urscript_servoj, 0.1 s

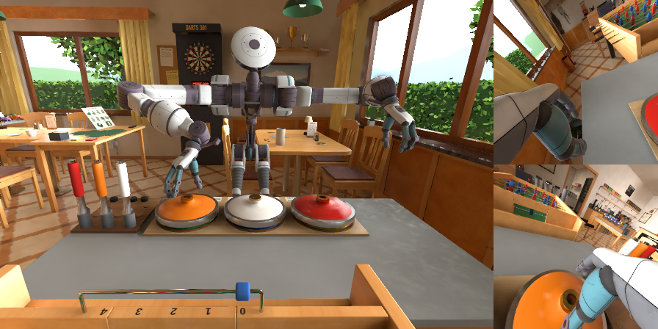R joints 123 60 -115 125 -147 78 -63, 686 -276 131, 16 5 -99, 82 -57 11, 119, tips 22 -14 152, 30 128 154, 5 130 154. L joints 112 93 -78 116 66 -68 47, 623 571 302, -1 1 -100, -94 -34 1, 50, tips 22 -23 153, 30 -93 154, 6 -93 154. Torso joints 406. Base. Camera 1563 -43 505, -96 1 -29, 1 100 1
servoj([2.1462, 1.0385, -2.0128, 2.1819, -2.5628, 1.3661, -1.1058]) # right
rq_move(0) # right
set_thumb([0.022, -0.014, 0.152]) # right
set_index([0.030, 0.128, 0.154]) # right
set_middle([0.005, 0.130, 0.154]) # right
servoj([1.9576, 1.6220, -1.3590, 2.0259, 1.1497, -1.1880, 0.8282]) # left
rq_move(148) # left
set_thumb([0.022, -0.023, 0.153]) # left
set_index([0.030, -0.093, 0.154]) # left
set_middle([0.006, -0.093, 0.154]) # left
set_torso([0.406])
set_base([0.000, 0.000, 0.0000])

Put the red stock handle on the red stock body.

servoj([2.1708, 1.0543, -2.0033, 2.1902, -2.5303, 1.3553, -1.1569]) # right
rq_move(20) # right
set_thumb([0.022, -0.005, 0.154]) # right
set_index([0.030, 0.123, 0.155]) # right
set_middle([0.005, 0.122, 0.154]) # right
servoj([1.9577, 1.6229, -1.3588, 2.0269, 1.1498, -1.1880, 0.8284]) # left
set_index([0.030, -0.094, 0.154]) # left
set_middle([0.006, -0.094, 0.154]) # left
set_base([0.000, 0.000, -0.0001])
